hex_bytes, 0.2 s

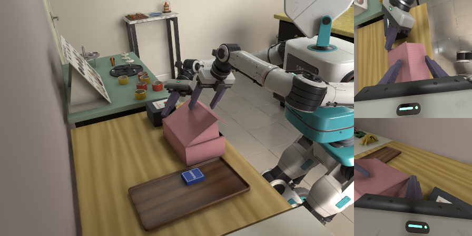R -98 579 1071, -48 50 -72, -78 13 61, 0. L 54 535 1036, -36 88 30, 90 24 37, 84. Base. Camera 673, -4 49 87, 100 8 0

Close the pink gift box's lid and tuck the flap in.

800800800800800800FFF7CF8D6867800800800588800800800
